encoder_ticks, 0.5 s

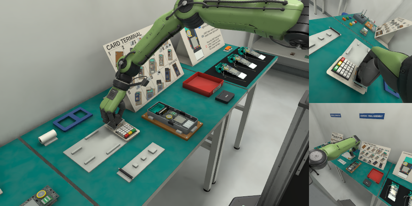R joints -53 92 64 27 91, 350 -643 854, 1 1 -100, 100 1 1, 0, tips 21 44 80, 16 55 126, 6 44 75, -10 40 66. Torso joints 713. Base. Camera 804 -78 1443, -63 -52 -57, -64 77 0
1449,3089,2775,2352,3087,0,21,44,80,16,55,126,6,44,75,-10,40,66,713,0,0,2048

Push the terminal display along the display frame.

1448,3088,2776,2349,3086,0,21,44,80,16,55,126,6,44,75,-10,40,67,712,0,0,2048
